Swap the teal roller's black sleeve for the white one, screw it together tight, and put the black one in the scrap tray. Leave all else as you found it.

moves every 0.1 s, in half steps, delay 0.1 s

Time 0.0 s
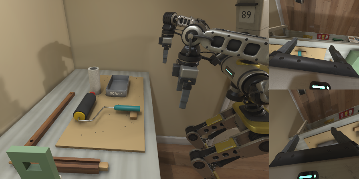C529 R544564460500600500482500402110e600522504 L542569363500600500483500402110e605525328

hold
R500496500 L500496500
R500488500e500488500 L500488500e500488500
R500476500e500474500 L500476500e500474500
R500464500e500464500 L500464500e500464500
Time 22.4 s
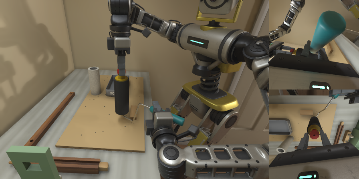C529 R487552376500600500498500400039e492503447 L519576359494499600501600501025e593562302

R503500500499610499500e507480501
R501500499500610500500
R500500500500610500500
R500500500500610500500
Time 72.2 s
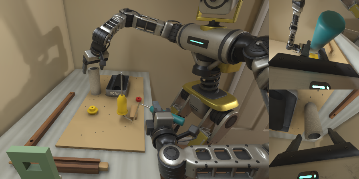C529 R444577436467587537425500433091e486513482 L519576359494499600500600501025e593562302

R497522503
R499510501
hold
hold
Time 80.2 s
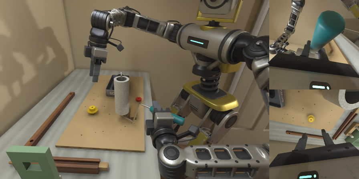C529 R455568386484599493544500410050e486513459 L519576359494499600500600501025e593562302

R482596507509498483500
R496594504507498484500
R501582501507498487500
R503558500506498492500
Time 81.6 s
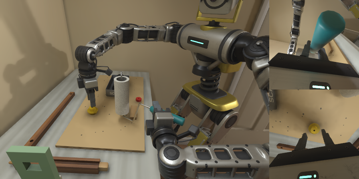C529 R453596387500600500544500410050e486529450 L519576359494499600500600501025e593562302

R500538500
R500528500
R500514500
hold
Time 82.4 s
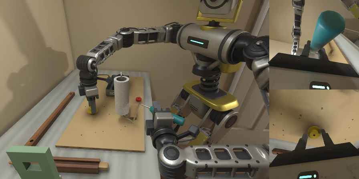C529 R453603387500600500544500410027e487533449 L519576359494499600500600501025e593562302

R500500500500500500490
R500500500500500500490
R500500500500500500490
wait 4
R500488500
R500472500
R500448500
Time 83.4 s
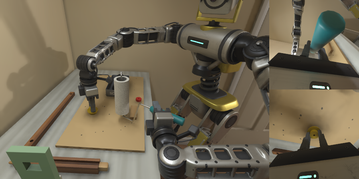C529 R453601387500600500544500410027e486531450 L519576359494499600500600501025e593562302

R500426500500496500500e499454507 Le500502500
R500408500500490500500
R501400501501486499500
R500400500501486499500
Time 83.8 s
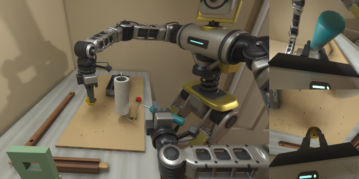C529 R453584387500600500548500412027e486521451 L519576359494499600500600501025e593562302

R501400499500486500500
R501398499500486500500
R503398500500484500500
R513402496500482500500
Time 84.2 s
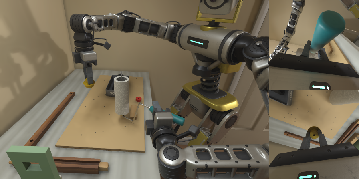C529 R453561387500600500558500418027e488511450 L519576359494499600500600501025e593562302

R530408490500480500500
R554426481501478499500
R574446475501478499500
R588472470499478499500
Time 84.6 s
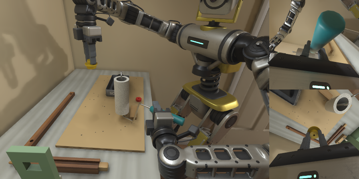C529 R462543384500600500570500428027e492502448 L519576359494499600500600501025e593562302

R592494468499480499500
R586504468500484497500
R577506472501486499500e509490489
R555506482500488500500
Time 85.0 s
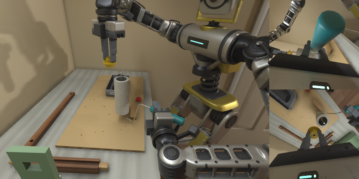C529 R481542377501600500579499439027e493500447 L519576359494499600500600501025e593562302

R534504489
R514502494499498499500
hold
R500500500
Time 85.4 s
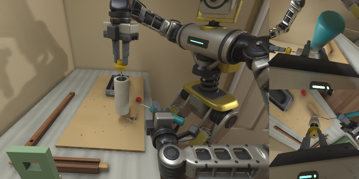C529 R488542375501600500582499443027e493500446 L519576359494499600500600501025e593562302

hold
R500502500
R500506500
R500512500
R500512500
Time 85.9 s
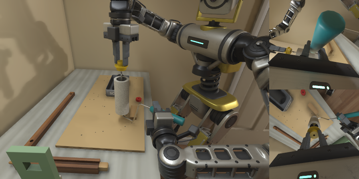C529 R488544375501600500582499443027e493501446 L519576359494499600500600501025e593562302

R500510500
R500508500
R500508500
R500506500
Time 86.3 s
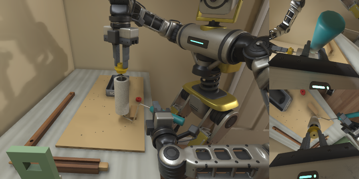C529 R488546375501600500582499442027e492502446 L519576359494499600500600501025e593562302

R500504500
R500504500
R501506501
hold
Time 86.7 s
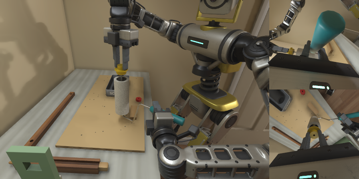C529 R488547375501600500582499443027e492502447 L519576359494499600500600501025e593562302

hold
hold
R500512500501500501500
R500524500
R500526500500508500500
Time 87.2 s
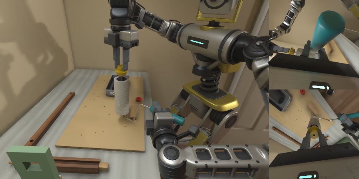C529 R488549375500600501582500443027e492503447 L519576359494499600500600501025e593562302

R500524500500516500500
R501518501500526500500
R500510500500534500500
R500508500500536500500
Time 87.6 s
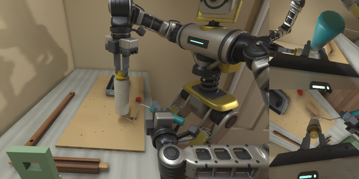C529 R488553375501600501572500431027e491505447 L519576359494499600500600501025e593562302

R500508500500536500500
R500506500500536500500
R500506500500536500500
R500506500500536500500
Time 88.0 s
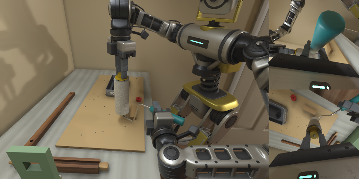C529 R488555375501600501550500413027e491505447 L519576359494499600500600501025e593562302

R500506500500534500500e503492500
R500502500500520500500
hold
hold
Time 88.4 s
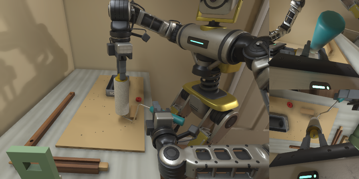C529 R488556375501600500532500405027e492503447 L519576359494499600500600501025e593562302

R500500500500500500517
hold
hold
hold
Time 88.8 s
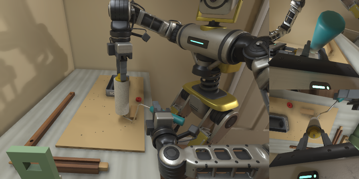C529 R488556375501600500532500405044e492503447 L519576359494499600500600501025e593562302

hold
R500488500
R503472503
R510458518500494500500
R518452538500488500500
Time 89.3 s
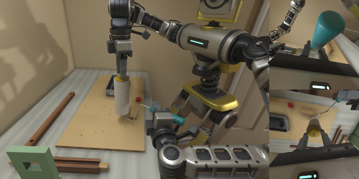C529 R488552376501600501533500406044e492501449 L519576359494499600500600501025e593562302

R531466565500478500500
R542486585500472500500
R547498597500468500500
R546504598500466500506e495500592
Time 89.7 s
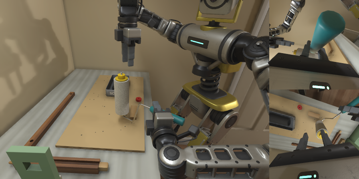C529 R496546391500600500549500413044e490499465 L519576359494499600500600501025e593562302

R543518592500466500500
R540536581501464499500
R532562564501462499500
R524584547501464499500
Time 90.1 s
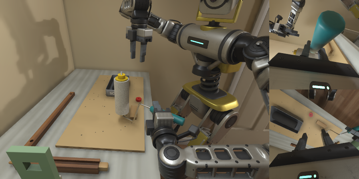C529 R505552410500600500571500429050e489504482 L519576359494499600500600501025e593562302

R513598527501468499500e489550520
R506604511500470500500e489548506
R503606503500472500500e487552498
R500606500500472500500e489554491
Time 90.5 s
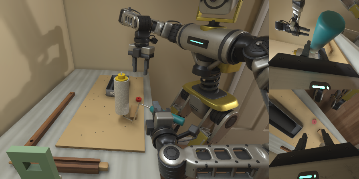C529 R507574415500600500586500448050e486515484 L519576359494499600500600501025e593562302

R500600500500474500500e492550489
R500588500500478500500
R500562500499484501500
R500538500499490501500
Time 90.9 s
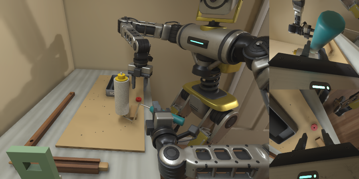C529 R507594415500600500594500465050e485525482 L519576359494499600500600501025e593562302

R500518500
hold
hold
hold
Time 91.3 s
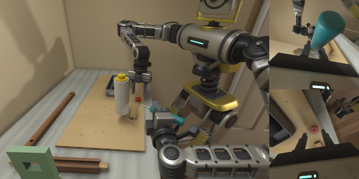C529 R507598415500600500595500468050e485526482 L519576359494499600500600501025e593562302

hold
R500508500
R500520500
R500532500
R500538500
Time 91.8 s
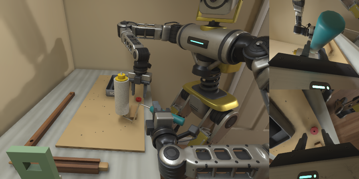C529 R507602415500600500595500468050e484528481 L519576359494499600500600501025e593562302

R500532500
R500524500
hold
hold
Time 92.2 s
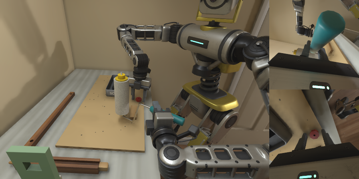C529 R507607415500600500595500468050e484531481 L519576359494499600500600501025e593562302

R501500499
R500500500500500500460
R500500500500500500460
R500500500500500500461
hold
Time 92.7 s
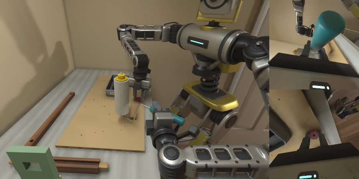C529 R507607415500600500595500468029e484531481 L519576359494499600500600501025e593562302

hold
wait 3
R500488500
R500474500
R500452500
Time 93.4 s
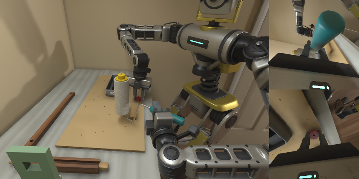C529 R507605415500600500595500468029e484530481 L519576359494499600500600501025e593562302

R500430500
R500414500501502499500e503450509
R500406500501504499500e506442509
R501402501
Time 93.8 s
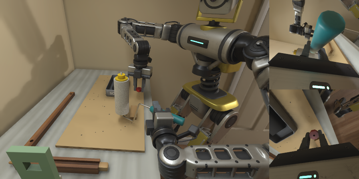C529 R507587415500600500594500466029e485520483 L519576359494499600500600501025e593562302

R501402501500502500500
R500402500500504500500
R499402499
R496404490501504499500
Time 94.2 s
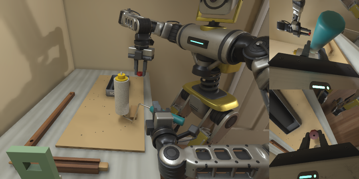C529 R507565415500600500593500464029e487510485 L519576359494499600500600501025e593562302

R489408477e509454480
R479422456500504500500e507458462
R469440438e503470443
R462466422500504500500e501484429
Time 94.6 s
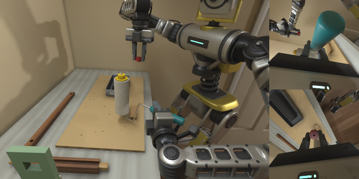C529 R503547406501600500592499462029e489501477 L519576359494499600500600501025e593562302

R458486415e501492421
R455502412499504501500e502500419
R455508412499504501500
R460510419
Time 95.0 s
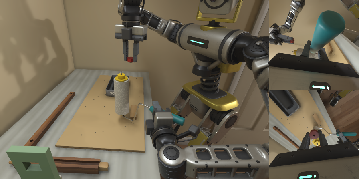C529 R493546387501600500591499459029e490501458 L519576359494499600500600501025e593562302

R465510430499502501500
R473508450
R483504472499502501500
R493502487
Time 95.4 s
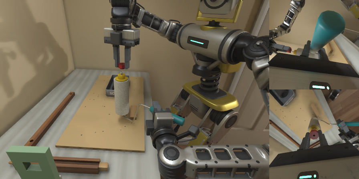C529 R488547376501600500591499458029e492502447 L519576359494499600500600501025e593562302

hold
hold
hold
R500504500
R500508500501500499500
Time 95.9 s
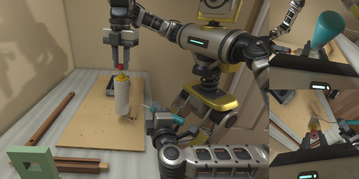C529 R488547375501600500591499458029e492503447 L519576359494499600500600501025e593562302

R500510500
R500510500
R500508500
R500508500
